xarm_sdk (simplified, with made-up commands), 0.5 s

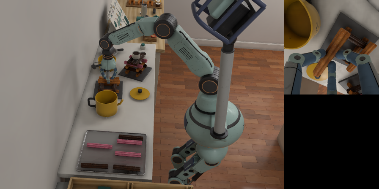R 555 -66 985, -1 2 -100, 21 -98 -2, 23, tips 0 -23 147, 15 10 145, -15 10 146. Base. Camera 134 1317 2036, 12 -77 -63, -98 -19 5
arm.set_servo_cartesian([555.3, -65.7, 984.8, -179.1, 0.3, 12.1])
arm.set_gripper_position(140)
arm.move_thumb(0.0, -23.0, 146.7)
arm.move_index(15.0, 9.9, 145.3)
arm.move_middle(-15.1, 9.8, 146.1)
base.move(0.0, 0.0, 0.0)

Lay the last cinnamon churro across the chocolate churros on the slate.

arm.set_servo_cartesian([570.4, -96.7, 950.4, -179.4, 0.0, 12.1])
arm.set_gripper_position(52)
arm.move_thumb(0.0, -19.2, 144.7)
arm.move_index(12.9, 7.2, 144.0)
arm.move_middle(-13.2, 7.4, 145.0)
base.move(-0.1, 0.0, 0.0)
